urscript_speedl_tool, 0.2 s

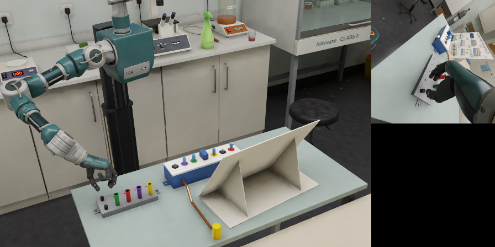R -328 894 1145, 13 96 -24, 91 -2 42, 30, tips 15 25 124, 24 69 125, 7 70 126, -10 40 66, -21 39 59. Base. Camera 968, -2 49 87, 100 4 0

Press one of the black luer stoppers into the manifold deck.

speedl(in_tool([-0.028, -0.051, 0.065, 0.00, 0.00, 0.00]), a=5)
rq_move(175)
set_thumb([0.000, 0.000, 0.000])
set_index([0.000, 0.000, 0.000])
set_middle([0.000, 0.000, 0.000])
set_ring([0.000, 0.000, 0.000])
set_little([0.000, 0.000, 0.000])
set_base([0.000, 0.000, 0.00])
